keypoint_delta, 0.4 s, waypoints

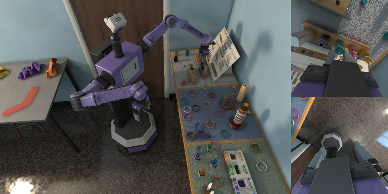R -99 949 670, 0 100 0, -59 0 -81, 94. L 418 1167 1386, 0 100 0, -22 0 98, 29. Base. Camera 1263, -7 77 64, 100 9 0

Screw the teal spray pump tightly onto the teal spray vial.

R500500500 L499499500465501467536500532 B500500500
